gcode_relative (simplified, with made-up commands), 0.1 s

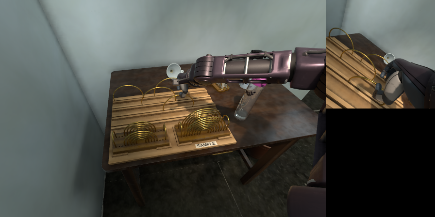R 574 -176 856, 9 11 -99, 100 -2 9, 8, tips 14 25 90, 15 54 92, 5 36 62, -9 34 55, -18 33 50. Base. Head -12 46. Camera 130 -19 1245, 68 -14 -72, -20 -98 0

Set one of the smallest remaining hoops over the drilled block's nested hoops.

G91 G1 X-0.6 Y-0.2 Z-2.8 A0.3 B0.0 C-0.3 S7.8
